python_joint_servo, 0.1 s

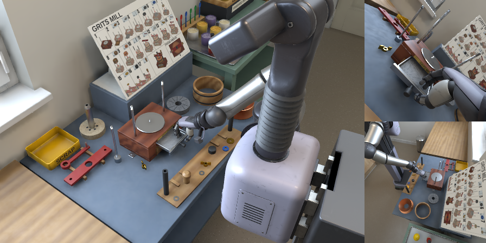R joints 73 90 62 115 -2 31 -80, 409 -346 825, 16 1 -99, 97 -18 16, 20, tips 12 23 104, 20 56 105, 5 55 106, -9 34 54. Torso joints 828. Base. Camera -7 499 1795, 32 -65 -69, -90 -44 -1
arm.servo_j([1.277, 1.573, 1.073, 2.008, -0.039, 0.536, -1.389])
arm.gripper.move(0.020)
arm.move_thumb(0.012, 0.023, 0.104)
arm.move_index(0.020, 0.056, 0.105)
arm.move_middle(0.005, 0.055, 0.106)
arm.move_ring(-0.009, 0.034, 0.054)
torso.move(0.828)
base.move(0.000, 0.000, 0.000)

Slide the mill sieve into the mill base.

arm.servo_j([1.299, 1.628, 1.093, 2.077, 0.017, 0.569, -1.465])
arm.gripper.move(0.021)
arm.move_thumb(0.012, 0.022, 0.104)
arm.move_ring(-0.009, 0.034, 0.055)
